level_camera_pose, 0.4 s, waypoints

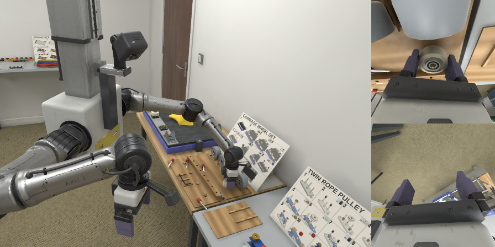R -91 495 458, 0 100 0, -23 0 -97, 94. L 288 887 1064, 0 100 0, 10 0 -100, 57. Base. Camera 932, 3 46 89, 100 -7 0
R477624364500600500477500403094 L572722516500600500510500400057 B500500500

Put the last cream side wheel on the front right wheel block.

R477624365 L548711546500600500555500416047
